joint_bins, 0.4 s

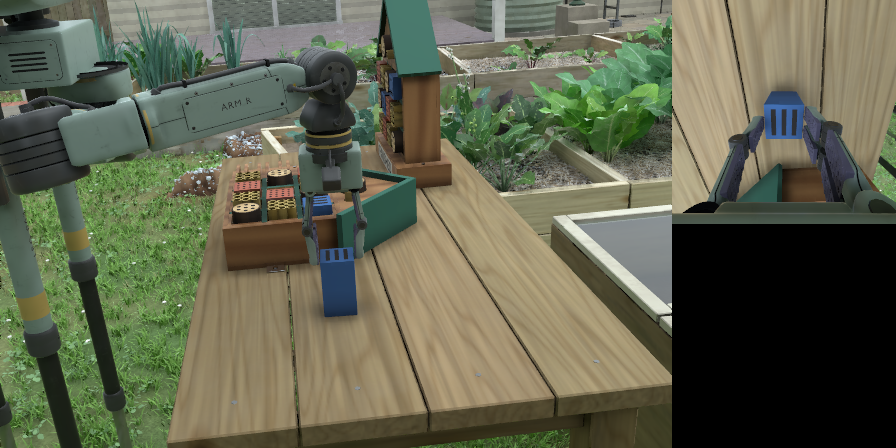R joints 92 99 -80 110 102 -96 -67, 596 -271 101, 0 0 -100, -100 7 0, 51. Torso joints 619. Base. Camera 539 -1194 505, 6 93 -37, 99 -9 -7

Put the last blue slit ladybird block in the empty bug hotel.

128 128 128 128 128 128 128 81 128 128 128 128
